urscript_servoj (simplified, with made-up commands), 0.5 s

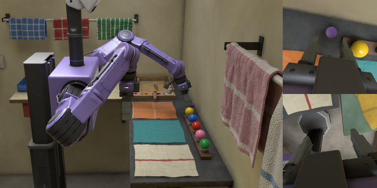R joints 153 87 70 139 10 -152 123, 269 -288 272, 0 0 -100, 0 -100 0, 94. L joints 126 46 39 96 -64 -59 57, 602 294 82, 34 0 -94, 0 -100 0, 52. Torso joints 677. Base. Camera 283 -1377 735, 3 94 -34, 100 -3 1
right: servoj([2.6685, 1.5150, 1.2271, 2.4263, 0.1785, -2.6482, 2.1489])
right: rq_move(0)
left: servoj([2.2019, 0.8109, 0.6842, 1.6730, -1.1255, -1.0364, 0.9947])
left: rq_move(114)
set_torso([0.677])
set_base([0.000, 0.000, 0.0000])

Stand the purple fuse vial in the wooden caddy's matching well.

right: servoj([2.6688, 1.5155, 1.2271, 2.4266, 0.1795, -2.6489, 2.1496])
left: servoj([2.0805, 0.7338, 0.7038, 1.5326, -1.1177, -0.9618, 0.9265])
set_base([0.000, 0.000, 0.0001])
